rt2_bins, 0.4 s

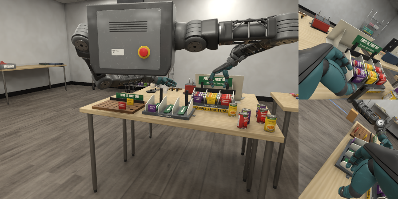R 373 -398 237, 0 0 -100, 14 99 0, 49, tips 15 15 124, 21 79 126, 4 79 125, -13 79 122. L 628 -116 187, -16 -90 -40, -98 18 0, 33, tips 15 -23 124, 24 -71 125, 6 -71 125, -10 -40 66. Base. Camera -834 -244 431, 95 21 -24, 21 -98 0

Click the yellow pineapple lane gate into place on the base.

0 128 128 128 128 128 128 126 128 128 128 128 128 128 128 128 128 128 128 128 139 189 132 114 131 128 166 128 128 128 128 128 128 128 128 128 128 128 128 128 128 128
